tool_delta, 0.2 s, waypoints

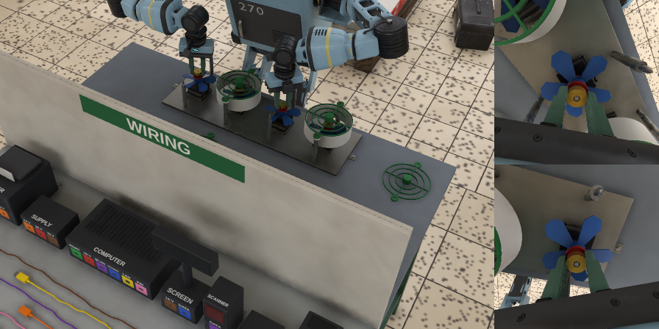R -153 1335 1694, 0 100 0, -100 0 7, 25. L 131 1333 1527, 0 100 -1, 96 0 28, 27. Base. Camera 1445, 1 73 69, 100 -1 0

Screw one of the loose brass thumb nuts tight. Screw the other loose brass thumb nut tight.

R501499500500500533492 L500500500500500541490 B500500500
